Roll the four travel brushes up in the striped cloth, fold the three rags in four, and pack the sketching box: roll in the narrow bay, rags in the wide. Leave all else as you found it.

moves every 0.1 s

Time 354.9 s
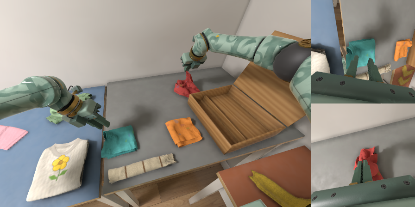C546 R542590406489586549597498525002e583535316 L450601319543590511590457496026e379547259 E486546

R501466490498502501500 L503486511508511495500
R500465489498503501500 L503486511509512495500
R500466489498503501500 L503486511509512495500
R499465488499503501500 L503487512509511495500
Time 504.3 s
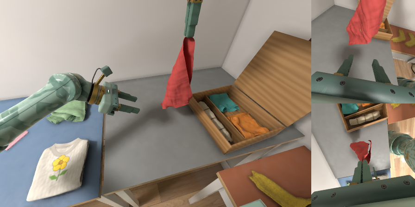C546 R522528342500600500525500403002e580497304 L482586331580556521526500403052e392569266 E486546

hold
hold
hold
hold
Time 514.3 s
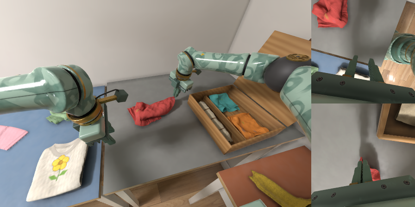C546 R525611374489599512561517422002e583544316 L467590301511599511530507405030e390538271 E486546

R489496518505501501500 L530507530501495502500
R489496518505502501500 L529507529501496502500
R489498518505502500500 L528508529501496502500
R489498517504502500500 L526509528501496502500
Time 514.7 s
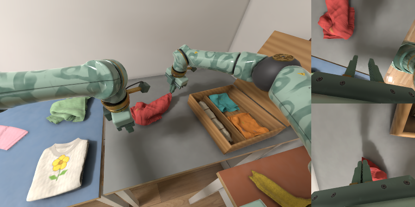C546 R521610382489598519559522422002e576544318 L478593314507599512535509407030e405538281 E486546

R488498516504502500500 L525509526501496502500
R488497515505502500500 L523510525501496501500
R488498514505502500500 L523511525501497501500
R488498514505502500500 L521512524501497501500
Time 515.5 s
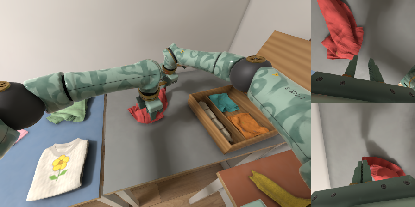C546 R512609392490595529555530422002e562546320 L496604334501599512544510411030e432544290 E486546

L517515519501497501500
L515515517501497501500
L509509511
hold
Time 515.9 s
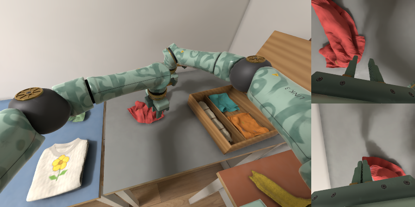C546 R512609392490595529555530422002e562546320 L501609340499599512546511412030e443548290 E486546

hold
hold
R494500501502499500500 L491494501500505500500
R488501502504498500500 L481489502500510500500
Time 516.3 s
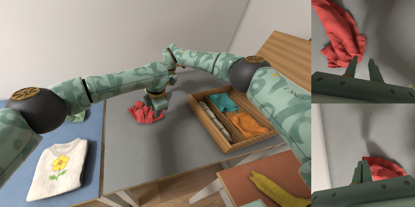C546 R510610393489595530556531423002e561546320 L498607340499599512542512410030e441548290 E486546

R484502502505497500500 L476487502500513500500
R484502501505497501500 L476488502499513500500
R487503501504497501500 L478488502499513500500
R487503501504497501500 L481490502499512500500
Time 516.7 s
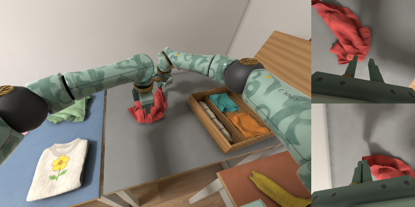C546 R504611393488593536558536427002e559548320 L489602341502599512525511404030e432546290 E486546

R487505501504497500500 L481493503499512500500
R487507501503497500500 L482495503499513500500
R488510501503497501500 L484497504500514500500
R487511500503497501500 L485499504500514501500
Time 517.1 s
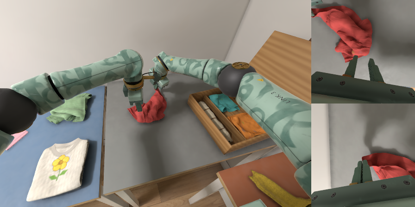C546 R499614394485591539561539431002e555550320 L482600343504599510506510401030e426547289 E486546

R488512499503498501500 L486500505500515501500
R489511499502498501500 L486500505500515500500
R493508500502498500500 L486499505501515500500
R496505500502498500510 L486499505501515500500
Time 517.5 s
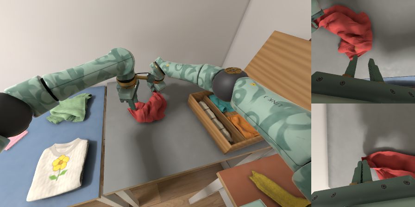C546 R495619394484590541563542434002e552554319 L476600345505599510484510402030e423549288 E486546

R498502499502498501500 L487500506500515500500
R499500499501499501518 L488500506500514500500
R500498500 L488499506501514501500
R500496500500500499500 L488499506501515501500
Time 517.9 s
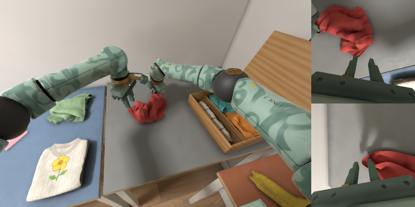C546 R494619394483589542563543436024e552554319 L471600348507599509463511408030e421550287 E486546

R501491498498497498500 L489500506500515500500
R502485497497494496504 L490500506500515500500
R505478495496493495500 L491499505501515500500
R506473493496493495500 L491499505501515500500
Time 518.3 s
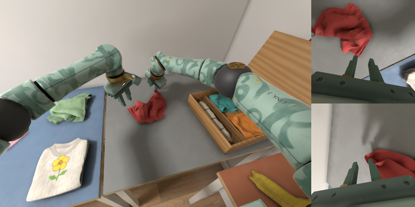C546 R496612393485592537571536439028e552550319 L466601350509599507444511418030e421552287 E486546

R507473491496493495500 L492499505500514500500
R509476490496492495500 L493500505500514501500
R511482486495490495500 L494500505501514501500
R514488482494489496500 L494500505501513500500
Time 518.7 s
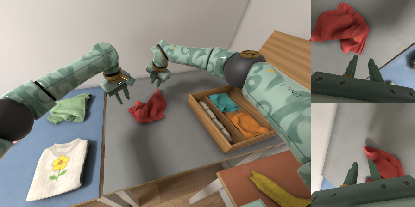C546 R500603388487595529580528447028e557543320 L463601353509599506428511431030e422552287 E486546

R517491477493489496500 L494501505500512500500
R520491473493489496503 L494502505500511500500
R522492469493488496500e530485497 L495503504501512501500
R521494467494488496500 L494504504501512501500
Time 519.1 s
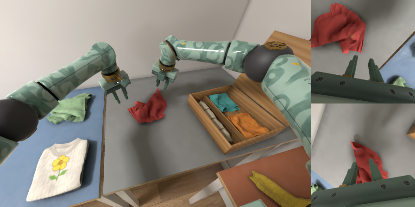C546 R508600376488598519590519459031e568538320 L461602355509599504417510445030e424553287 E486546

R518496468494488496500 L494505504501512500500
R515498471493488497500 L495505504500511500500
R511499474494490498500 L495506504500511501500
R509501476496492498500 L496507504501512501500
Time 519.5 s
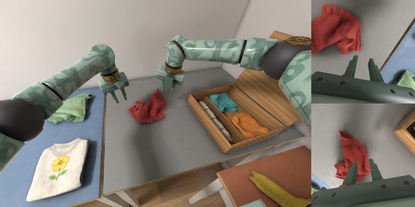C546 R514600365490599509595512473031e577534318 L458605357509600503409510459030e426554288 E486546

R507503478497492499500 L496507504501512500500
R506504479497492499500 L496508504501512500500
R506506480497493499500 L497508504500512500500
R506508482497493499500 L497509504500512501500
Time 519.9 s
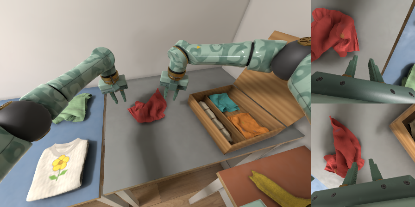C546 R516602357491599505598510483031e582534317 L457608359510600501403510476030e430555288 E486546

R505510483497493500500 L498508504501512501500
R504511485497493500500 L498508503501511500500
R502507490
L499501501500502500500
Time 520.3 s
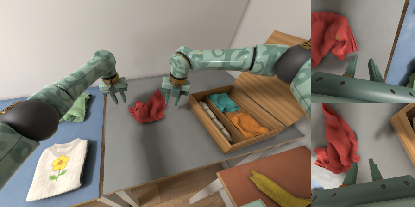C546 R518606352491600501599509490031e585536316 L456611360510600501401510488030e434555289 E486546

hold
hold
R495509497500502499500 L505504498
R491518494500505499500 L510509496
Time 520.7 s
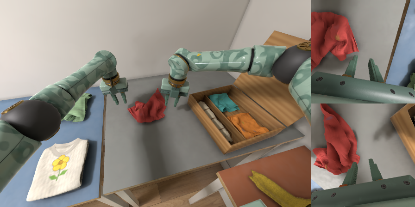C546 R516608351492600501599508488031e584537316 L458612360509600501401509489030e435555289 E486546

R489522493500506500500 L512512495500500501500
R491519494500506500500 L510511496
R492517496500507500500 L509511497
R493517497500507500500 L507511497
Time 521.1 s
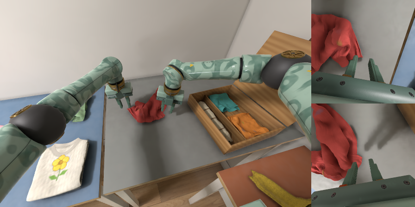C546 R513616349492600501597508479031e580542317 L462617358509600501401509489030e436558289 E486546

R495516498 L505511497
R497514498 L504512498
R498512498 L503512498
R498512499 L502511498
